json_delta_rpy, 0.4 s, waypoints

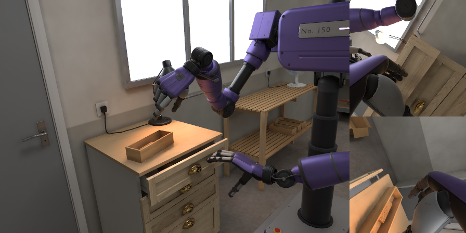R 757 -524 340, 11 -53 -84, 98 17 1, 88, tips 26 4 218, 27 160 219, 11 76 130, -17 70 116, -37 68 104. L 582 -298 -27, 33 -70 -63, 13 69 -71, 168, tips 26 19 216, 37 -183 218, 7 -183 219, -22 -184 213, -49 -181 180. Camera 1554 449 710, -63 -71 -30, -73 68 -7

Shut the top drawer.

{"right": {"position": {"x": -0.1, "y": -0.3, "z": -0.3}, "rotation": {"roll": 0.1, "pitch": 0.1, "yaw": 0.0}, "thumb": {"thumb_x": -0.2, "thumb_y": 0.3, "thumb_z": 0.0}, "index": {"index_x": 0.0, "index_y": 0.1, "index_z": 0.0}, "middle": {"middle_x": 0.0, "middle_y": -0.3, "middle_z": -0.8}, "ring": {"ring_x": 0.0, "ring_y": 0.0, "ring_z": 0.2}, "little": {"little_x": 0.3, "little_y": 0.0, "little_z": 0.0}}, "left": {"position": {"x": -0.9, "y": -61.4, "z": -0.6}, "rotation": {"roll": 1.1, "pitch": 0.0, "yaw": -0.7}, "thumb": {"thumb_x": -0.1, "thumb_y": -0.2, "thumb_z": 0.0}, "index": {"index_x": 1.1, "index_y": -1.9, "index_z": -0.7}, "middle": {"middle_x": 0.0, "middle_y": 0.1, "middle_z": 0.0}, "ring": {"ring_x": -0.1, "ring_y": 0.0, "ring_z": 0.0}, "little": {"little_x": -0.1, "little_y": 0.1, "little_z": 0.1}}}
